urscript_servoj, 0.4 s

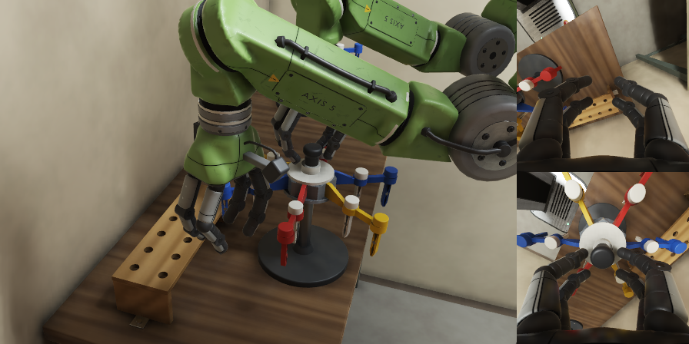R joints -36 -8 53 71 115 154 118, 413 48 219, 0 1 -100, 83 55 0, 41, tips 18 -28 147, 18 28 147, -18 28 146, -18 -28 147. L joints 17 -16 65 66 116 153 -18, 462 315 233, 0 0 -100, 45 89 0, 31, tips 18 23 147, 18 -24 147, -18 -23 146, -18 23 147. Torso joints 828. Base. Camera 273 814 647, 24 -82 -52, -95 -30 3
servoj([-0.6341, -0.1476, 0.9269, 1.2347, 2.0082, 2.6856, 2.0574]) # right
rq_move(173) # right
set_thumb([0.018, -0.028, 0.147]) # right
set_index([0.018, 0.028, 0.147]) # right
set_middle([-0.018, 0.028, 0.146]) # right
set_ring([-0.018, -0.028, 0.147]) # right
servoj([0.2994, -0.2760, 1.1321, 1.1506, 2.0185, 2.6744, -0.3171]) # left
rq_move(193) # left
set_thumb([0.018, 0.023, 0.147]) # left
set_index([0.018, -0.024, 0.147]) # left
set_middle([-0.018, -0.023, 0.146]) # left
set_ring([-0.018, 0.023, 0.147]) # left
set_torso([0.828])
set_base([0.000, 0.000, 0.0000])

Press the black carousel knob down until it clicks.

servoj([-0.6350, -0.1853, 1.0790, 1.1551, 1.9157, 2.7896, 1.9653]) # right
set_index([0.018, 0.029, 0.147]) # right
set_ring([-0.018, -0.028, 0.146]) # right
set_thumb([0.018, 0.024, 0.147]) # left
set_index([0.018, -0.023, 0.146]) # left
set_base([0.000, 0.000, -0.0001])
